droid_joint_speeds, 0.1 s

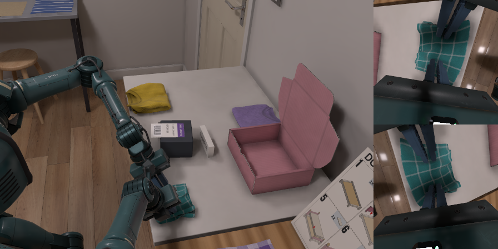R joints 98 35 -110 108 -114 49 -10, 512 -55 21, 44 32 -84, 88 1 47, 6. L joints 92 31 -102 105 64 -54 -9, 513 21 21, 44 -34 -84, -89 -1 -46, 7. Torso joints 255. Base. Camera 384 -684 830, 20 76 -61, 97 -23 3

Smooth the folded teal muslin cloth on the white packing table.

[0.00, 0.06, 0.00, 0.19, -0.12, 0.07, 0.16, 0.92, -0.02, 0.06, -0.01, 0.16, -0.11, -0.04, 0.13, 0.91, 0.000, 0.000, 0.000, 0.00]
